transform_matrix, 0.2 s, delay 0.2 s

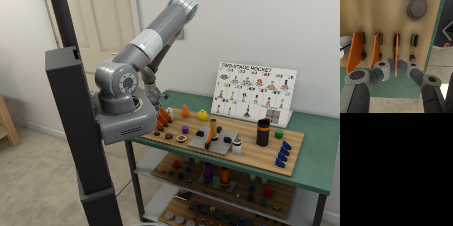R 266 396 91, 0 1 -100, -76 -65 0, 0, tips 0 -12 176, 30 118 163, 0 9 178, -30 122 159. Base. Camera -65 -970 912, 26 83 -50, 94 -34 -9
matrix: 0.646 -0.763 0.001 0.266 -0.763 -0.646 0.006 0.396 -0.004 -0.005 -1.000 0.091; gripper: 0.000; thumb: 0.000 -0.012 0.176; index: 0.030 0.118 0.163; middle: 0.000 0.009 0.178; ring: -0.030 0.122 0.159
base: 0.000 0.000 0.000

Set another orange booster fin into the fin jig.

matrix: 0.636 -0.772 0.001 0.267 -0.772 -0.636 0.006 0.396 -0.004 -0.004 -1.000 0.102; thumb: 0.000 -0.004 0.172; index: 0.030 0.109 0.169; middle: 0.000 -0.005 0.171; ring: -0.030 0.109 0.168
